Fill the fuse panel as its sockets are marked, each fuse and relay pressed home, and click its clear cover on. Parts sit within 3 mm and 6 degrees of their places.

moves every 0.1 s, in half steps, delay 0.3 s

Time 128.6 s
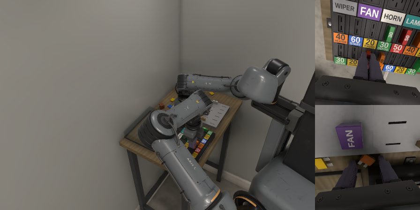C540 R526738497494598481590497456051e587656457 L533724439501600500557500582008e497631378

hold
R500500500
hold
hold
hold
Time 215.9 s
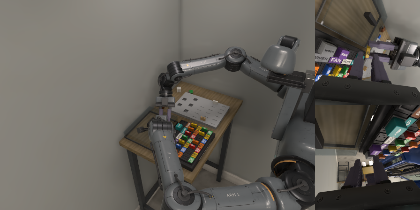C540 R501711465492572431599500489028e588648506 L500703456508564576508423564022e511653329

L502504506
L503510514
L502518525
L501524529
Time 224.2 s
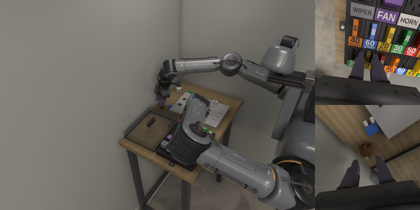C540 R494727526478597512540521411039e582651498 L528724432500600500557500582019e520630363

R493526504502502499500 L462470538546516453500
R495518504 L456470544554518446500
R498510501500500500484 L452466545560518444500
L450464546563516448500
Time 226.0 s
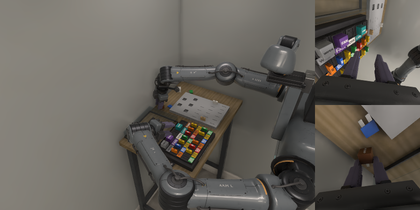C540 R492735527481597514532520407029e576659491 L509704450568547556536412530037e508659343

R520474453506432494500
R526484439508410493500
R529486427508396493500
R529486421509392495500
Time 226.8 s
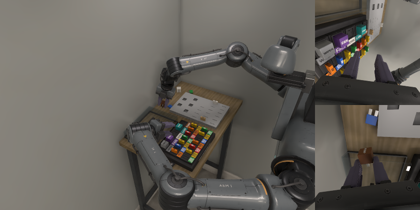C540 R499720511479598505589521461029e589639501 L509704450568547556536412530037e508659343

R529486423513390508500
R530486425514392510500
R530486425513392515500
R530484425514390516500e523478505
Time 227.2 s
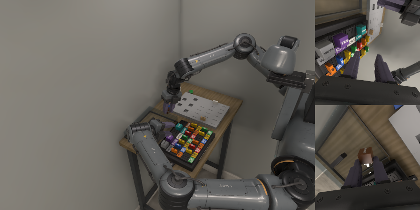C540 R506716492477597494582523552029e596631505 L509704450568547556536412530037e508659343

R530484425515392518500e520480502
R528486425513396521500e520474496
R528488432513404521500
R521490449510426518500
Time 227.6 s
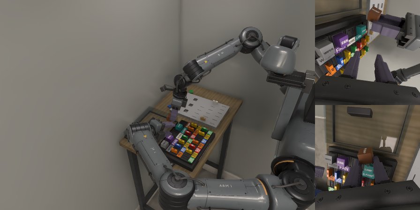C540 R513713475475596485513518597029e601625505 L509704450568547556536412530037e508659343

R512494466506452513500
R507496483503476508500
hold
hold
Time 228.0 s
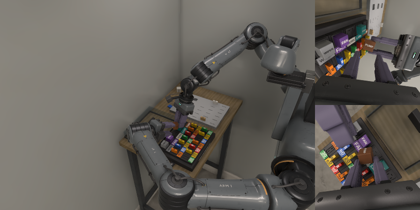C540 R518710460474594477445505583029e604619503 L509704450568547556536412530037e508659343

hold
L506502504506500506500
L514506510513502513500
L522512516510502511500
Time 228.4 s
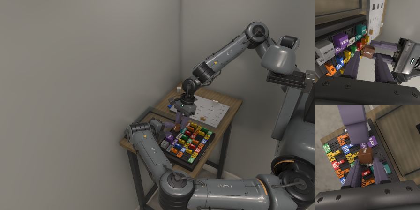C540 R519710458474593475436502577029e605619503 L509704450568547556536412530037e508659343

L527516523507502508500
L523516520504502505500
L515512514
hold
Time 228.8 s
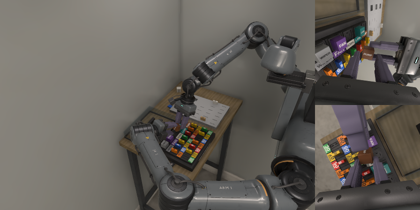C540 R519710458474593475437503577029e605619503 L512706452566548558542413524037e508661341

L501500502
L500500500500500500463
L500500500
hold
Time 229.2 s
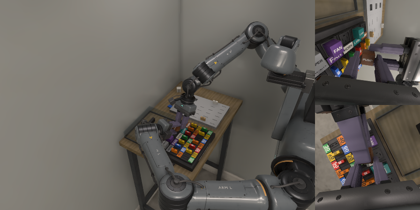C540 R519710458474593475437503577029e605619503 L516708455565548558544413523037e508662343

hold
hold
hold
hold
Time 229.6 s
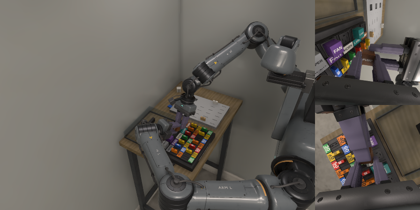C540 R519710458474593475437503577029e605619503 L516708455565548558544413523027e508662343

hold
R500500500500500500510
hold
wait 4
R501496502 L497498497
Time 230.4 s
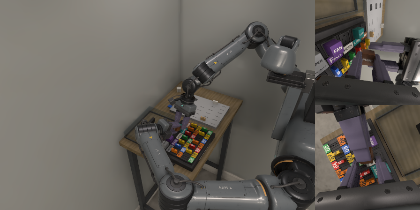C540 R519710458474593475437503577039e605619503 L516708455565548558544413523027e508662343

R503486503 L491492491
R506478513501504497500 L485488488498498501500
R509472528501510496500 L482486489493498504500
R510480556499526492503 L492492507479496513500
R509502592499548485500e516518528 L513502540460492526500e514424569
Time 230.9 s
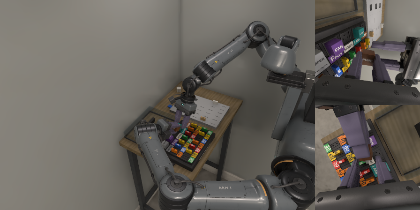C540 R520708459474593476437503578039e606618503 L514707454565549558544413523027e508662342

R507520616501562483500e507532534 L530512564446486535500e530406608
R506528625501570483500e501538535 L537514572440482543500
R504528621501570485500e499534528 L536514570441480545500
R505526610503564489500e499530522 L532512563449480542500
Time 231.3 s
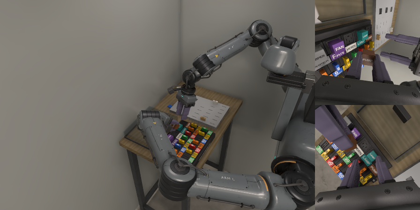C540 R522706474476595482460507591039e610618507 L515707458554568549554427542027e510652349

R505524604503560491500e497534522 L530510558454480540500
R507524609503564491500e494534519 L525512551460482539500
R506528626506572492500e491530511 L521520546467484534500
R506530633507578496500e488530508 L516532530478490522500
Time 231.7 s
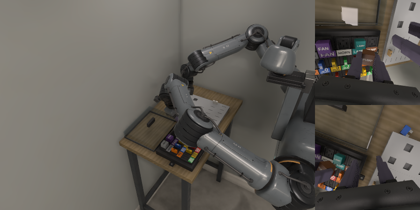C540 R523712500480598494511508599042e610626513 L522709473522595520561470573027e524634381

R504528633508580497500e483532506 L509542514491496509500
R504530633509580501500e476536504 L501540502
R502530634510578505500e470538499 L497528499501500502500
R505528635511578507500 L500514500
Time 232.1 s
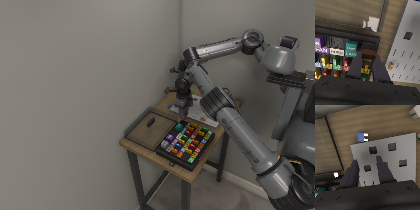C540 R525717524485599505557504582042e608633517 L526714481501600501557499582027e547634407

R506526633511576509500 L503504501
R502522609511562509500 L500500500
R500516576509544508500
R500510544506526504500e472540486
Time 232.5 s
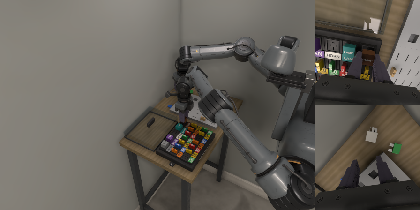C540 R526724554490598519594503535042e602642517 L526720481499600500557500582027e547637408

R497504518
hold
R497498499502500499500
R500500500
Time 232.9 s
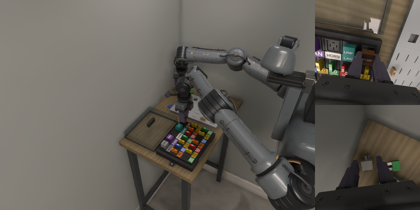C540 R527728572494596528600506499042e594653513 L526720481499600500557500582027e546637408

hold
hold
R500502500 L500502500
R499506503 L500504500
R497516505 L500504500
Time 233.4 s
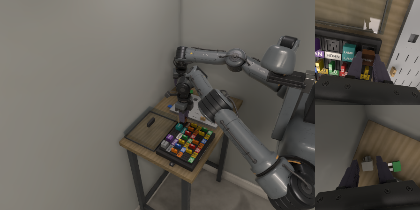C540 R527728572494596528600506499042e593654512 L526720481500600500557500582027e546637408

R498526507 L500506500
R497532509 L500510500
R497532509 L500514500
R498526507 L500514500
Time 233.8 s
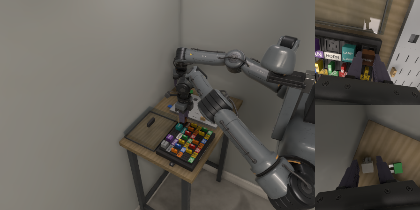C540 R527729573494596528600506499042e592656512 L526721481499600500557500582027e546637408

R497518505 L500512500
R499508503 L499514498
hold
hold
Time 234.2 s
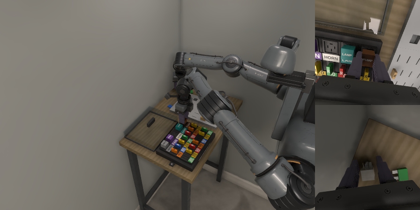C540 R526736575494596528600506499042e590661511 L526723481500600500556500583027e546638408

R500500500
hold
R502502499500500500482
L500512500
R500500500 L500518500
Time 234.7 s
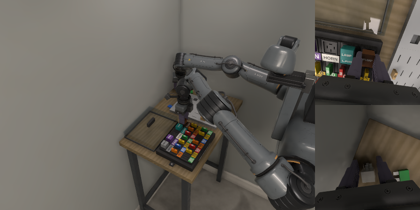C540 R526737575494596528600506499042e589662510 L526723481500600500557500582027e545638408

L500526500
L499536498500500500500
R502500499 L499540498
R502500499500500500496
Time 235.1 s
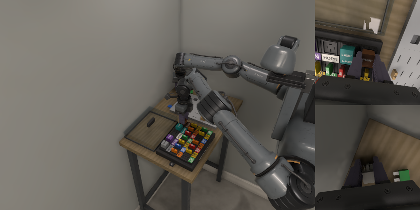C540 R526737575494596528600506499028e589662510 L526723481500600500556500583027e546639408

L499526498
L499518498
L500510500
L500500500
L500496500
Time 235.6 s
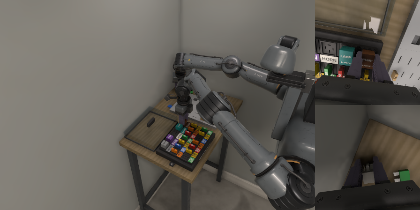C540 R526737576494596528600506499027e589662510 L526725481501600500556500583027e545640408

hold
hold
L500500500
hold
hold
